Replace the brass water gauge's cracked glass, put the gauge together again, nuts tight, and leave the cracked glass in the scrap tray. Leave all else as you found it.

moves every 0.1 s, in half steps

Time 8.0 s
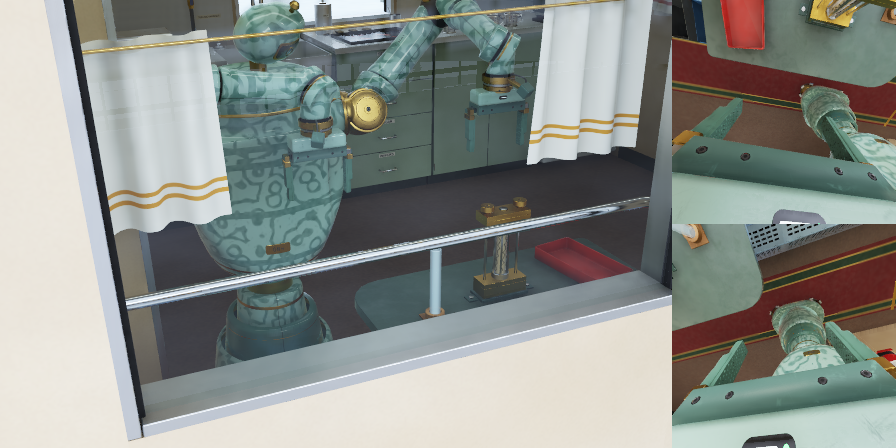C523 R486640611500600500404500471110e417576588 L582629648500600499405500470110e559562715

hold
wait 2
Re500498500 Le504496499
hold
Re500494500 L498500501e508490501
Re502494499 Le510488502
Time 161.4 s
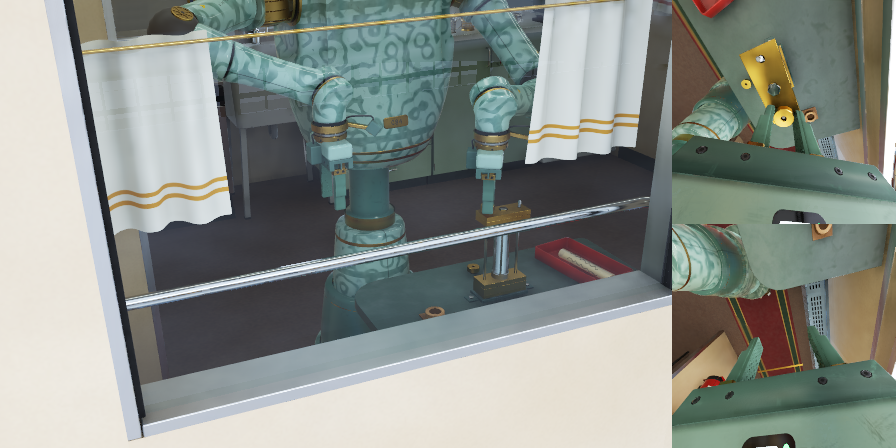C523 R492637591499600501535501406064e428550578 L570643594500600501474501403027e607599655

L500500500498592501500e498504504
L498500501498612501500
L500500503498618501500
L500500503498618501500e498504504
L500500503498616501500
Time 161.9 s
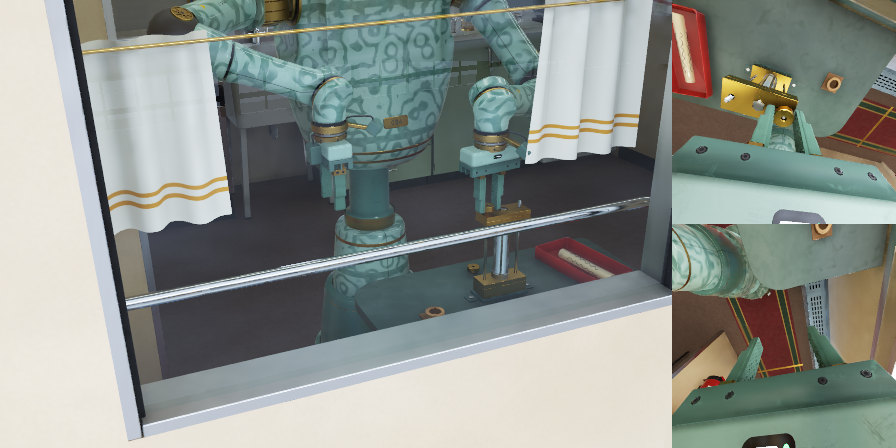C523 R492637591499600501534501406064e428550578 L570643594501600500410500457027e607600655

L501500502498618501500
L501500502501618502500e500502503
L503500503501618502500
L503500503501618502500
L503500503500618500500e500502503
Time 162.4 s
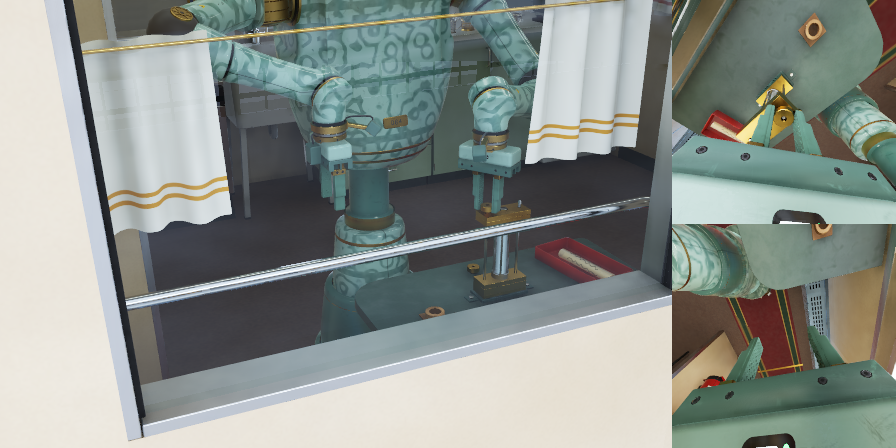C523 R492637591499600501535501406064e428550578 L569643594500600499427500569027e607600655

L504500502500616500500
L504500502501616502500
L504500502501618502500e501502502
L504500502500618500500
L506500500500610500500
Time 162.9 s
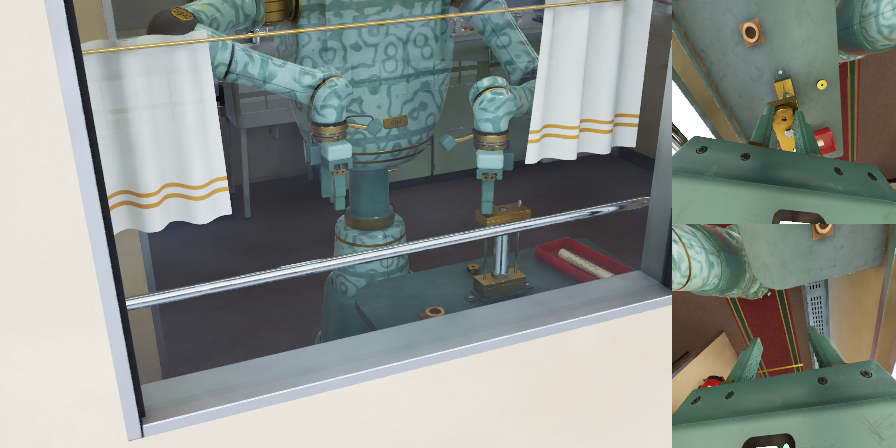C523 R492637591499600501535501406064e428550578 L569643595500600500527500596027e607600656

L504500499500568500500
L504500499500524500500
hold
hold
L504500499499498498510
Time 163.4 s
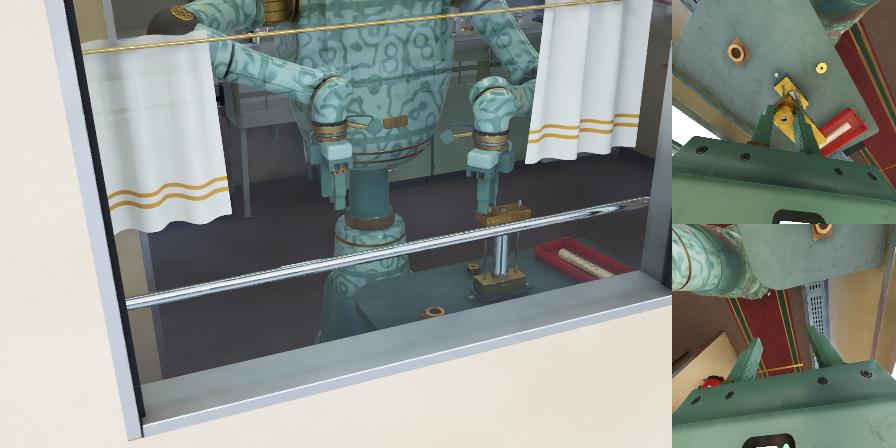C523 R492637591499600501535501406064e428550578 L569643595499600501555500584027e607600655

L504500499499498498509
hold
hold
L498500501500492500500
L498500501500452500500e495504504
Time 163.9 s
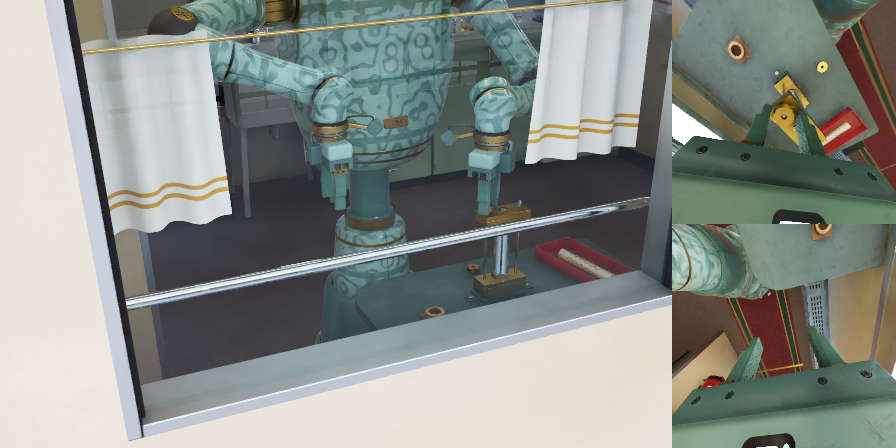C523 R492637591499600501535501406064e428550578 L570644594500600500553500585036e607600655

L500500500500408500500
L500498500500388500500
L501498502500384500500
L500498500500382500500e498502501
L500500500502382499500
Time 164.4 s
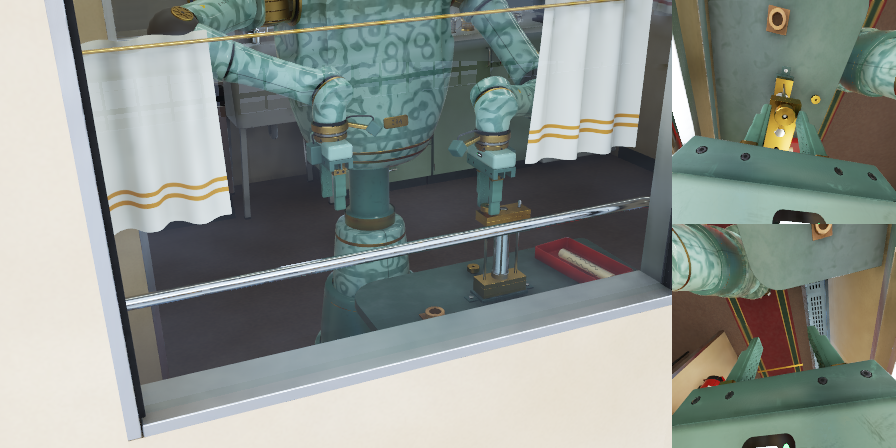C523 R492637591499600501535501406064e428550578 L570643594500600499460500591036e607600656

L498500501502382499500
L500500500500384500500e500502500
L501500502500384500500
L500498503502382499500
L500498500502382499500e497500500
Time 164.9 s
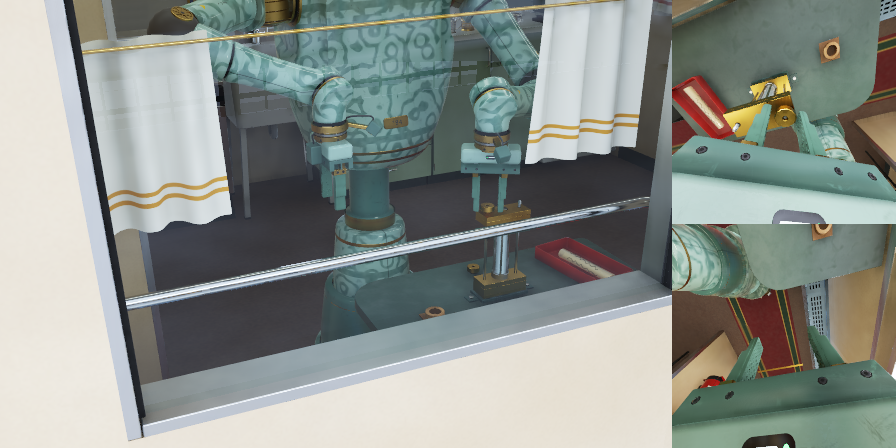C523 R492637591499600501535501406064e428550578 L570643594500600500400500507036e607600655

L500500500500382500500
L498500501500384500500
L500498503500384500500
L501498502502382499500e497500500
L500500500502392499464
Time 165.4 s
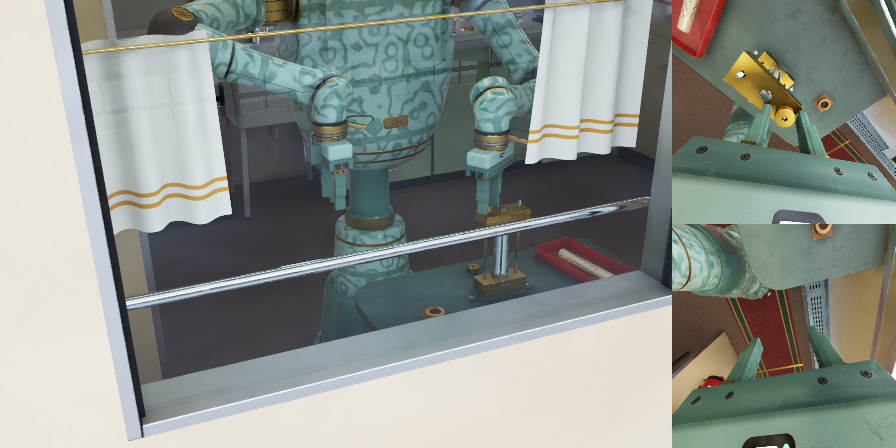C523 R492637591499600501535501406064e428550578 L570643595500600500448500415036e607600655

L498500501500432500500
L498500501500474500500
hold
L500498500500508500500
L500498500500548500500
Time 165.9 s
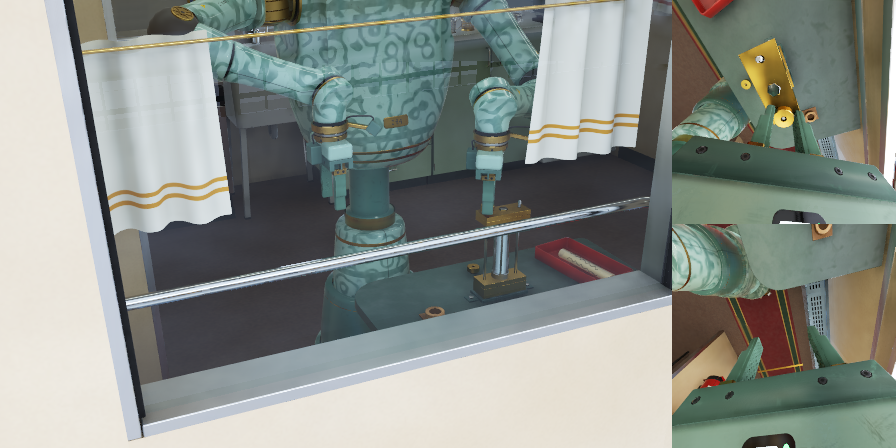C523 R492637591499600501535501406064e428550578 L570644594500600500475501403026e607600655

L500498500498592501500
L500498500498614501500e498504504
L500498503498616501500
L500498503498618501500
L501500502498616501500e500502500
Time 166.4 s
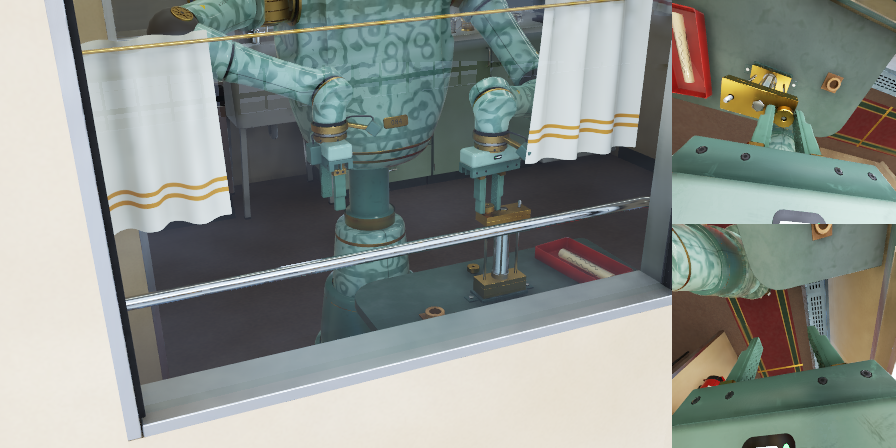C523 R492637591499600501535501406064e428550578 L570644594500600500405500467026e607600655

L501500502500618500500
L501500502500616500500e498502501
L503500503498618501500
L503500503498616501500
L503500503500616500500e498502501
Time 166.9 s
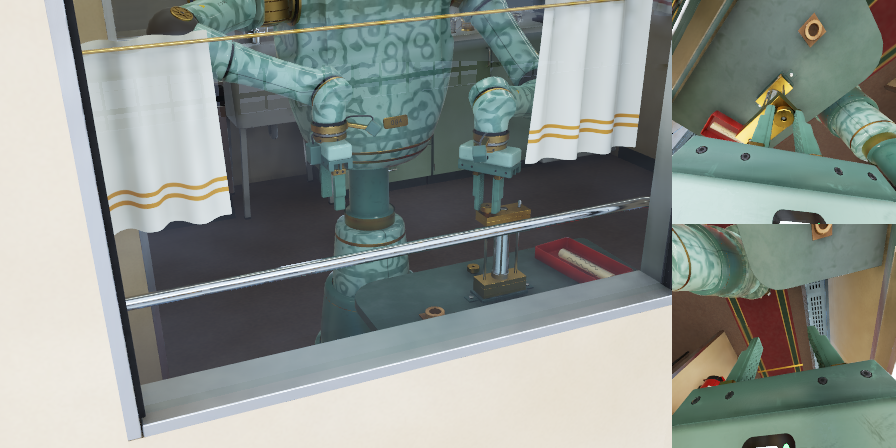C523 R492637591499600501534501406064e428550578 L569644594500600499427500568026e607600656

L504500502500618500500
L504500502500618500500
L504500502500616500500e500500500
L504500502500616500500
L506500500500610500500
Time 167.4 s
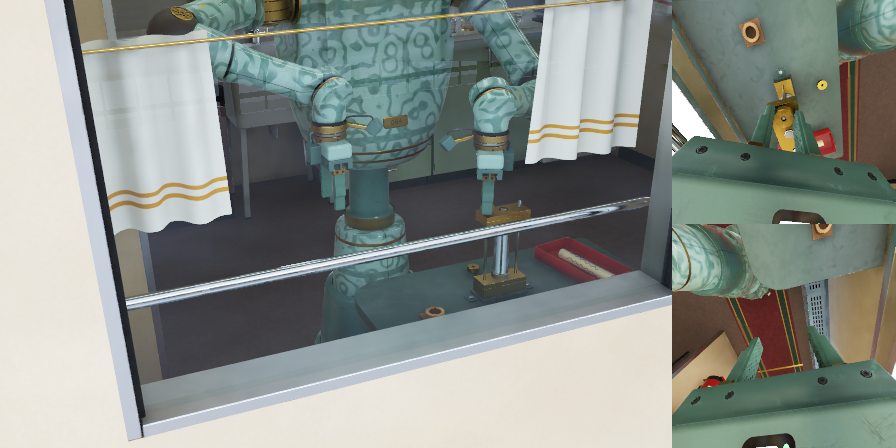C523 R492637591499600501535501406064e428550578 L569644595499600500526500596026e607600656

L504500499500570500500
hold
hold
hold
L504500499500500500510
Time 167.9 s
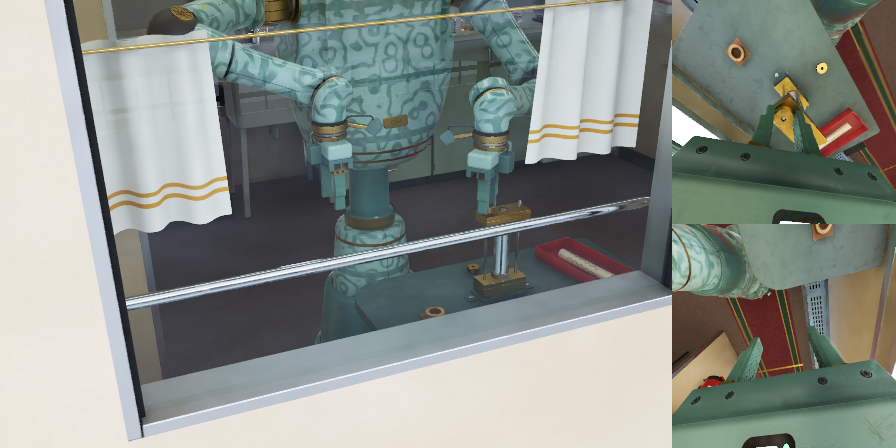C523 R492637591499600501535501406064e428550578 L569644595499600500555500584026e607600655

hold
hold
hold
L498498501499472498500e494506502
L498498501499424498500
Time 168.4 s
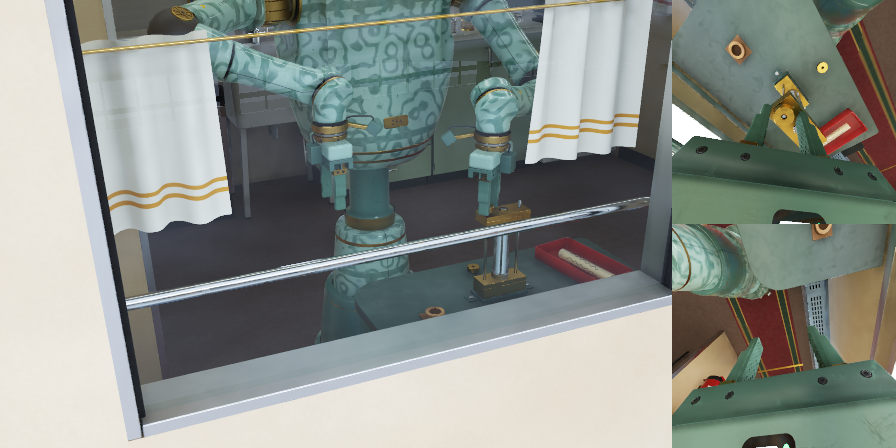C523 R492637591499600501535501406064e428550578 L570644594500600500549500587036e607600656

L498498501500392500500
L503498500502382499500
L500498500502380499500e499500498
L500500500502380499500
L498500501500406500464
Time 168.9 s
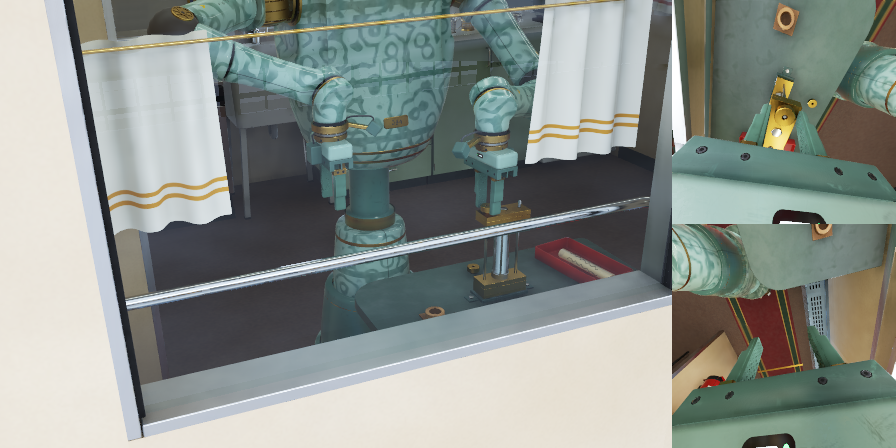C523 R492637591499600501535501406064e428550578 L570644594500600500448500585036e607600655

L501498502500452500500
hold
hold
L503498500500528500500
L503500500500574500500e496504501
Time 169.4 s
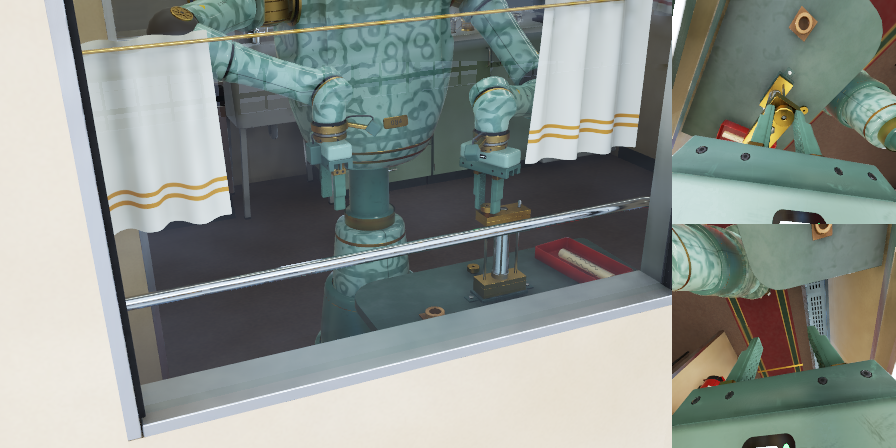C523 R492637591499600501535501406064e428550578 L570644594500600500436500577027e607600655

L503500500500610500500
L503500500498622501500
L503500500498622501500e498500501
L503500500500622500500
L503500500500596500500
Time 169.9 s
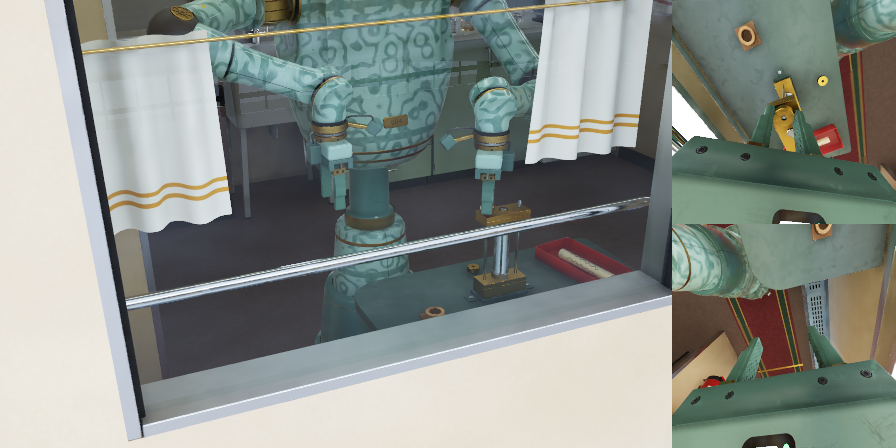C523 R492637591499600501535501406064e428550578 L570644595499600500525500597027e607600656

L503500500500548500500
hold
hold
L503500500500502500517
hold
